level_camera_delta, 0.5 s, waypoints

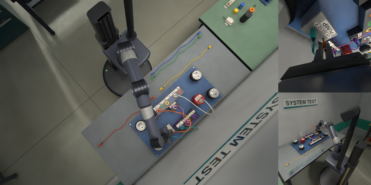R 228 1256 -106, 54 82 20, -37 1 93, 12. Base. Camera 1370, 0 99 14, 100 0 0

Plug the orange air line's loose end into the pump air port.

R500514500500500500488 B500500500
